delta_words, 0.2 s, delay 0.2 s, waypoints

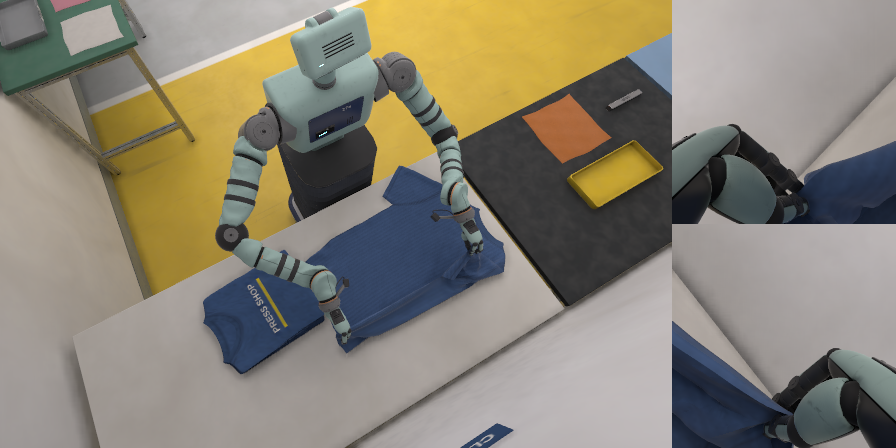R 0 1145 70, 10 87 -48, 42 -48 -77, 0, tips 10 31 105, 18 39 104, 3 39 105. L 412 1109 331, 23 88 -42, -41 48 77, 0, tips 13 -28 104, 18 -40 105, 3 -36 104. Base. Camera 2051, -2 93 36, 100 3 0

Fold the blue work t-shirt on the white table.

R left 9 down 25 away 20 tipnear 1 tipright 1t507533483i496480488m501490494 L left 20 down 45 away 39 tipaway 0t504471487i497521488m502508495 B500500500
